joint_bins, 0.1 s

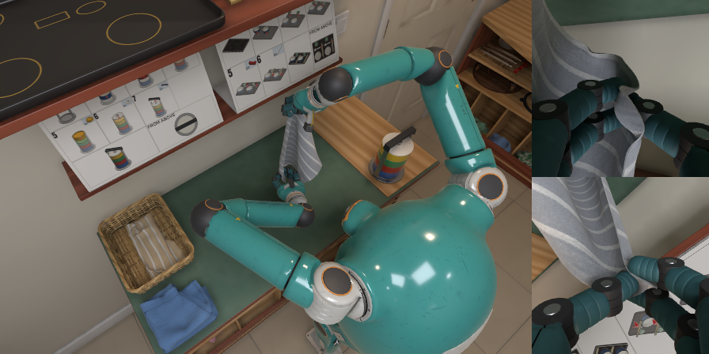R joints 128 41 -70 96 88 -97 29, 467 12 449, 57 -1 -82, 48 81 33, 0, tips 0 5 142, 12 14 143, -12 9 148. L joints 96 49 -109 134 -4 -80 27, 474 46 165, 88 -32 -36, 34 94 0, 0, tips 0 6 146, 12 -4 148, -12 -1 145. Torso joints 479. Base. Camera -76 447 1148, 48 -29 -83, -55 -83 -3

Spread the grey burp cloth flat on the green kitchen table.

128 128 128 128 128 128 128 0 128 128 128 128 128 128 128 128 128 128 128 128 128 128 128 128 0 128 128 128 128 128 128 128 128 128 128 128 128 128
